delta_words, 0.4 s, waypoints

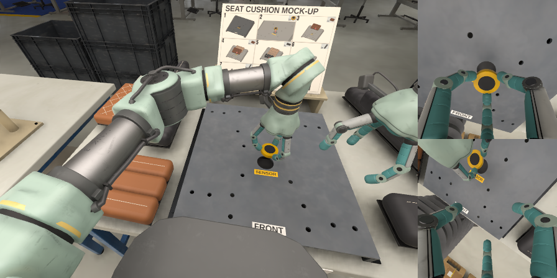R 299 308 254, -29 96 5, 94 29 -15, 100, tips 0 -58 146, 50 29 147, -50 29 147. L 180 417 364, 1 100 1, 68 -1 74, 43, tips 0 28 146, 26 -15 146, -25 -15 146. Base. Head 9 46. Camera 520, 0 72 69, 100 0 0

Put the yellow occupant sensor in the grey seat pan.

R right 0 tipaway 0 close 1t500500500i500499499m500500500 L right 1 down 20 tipaway 0 close 15t500488495i484509493m516508494 B500500500
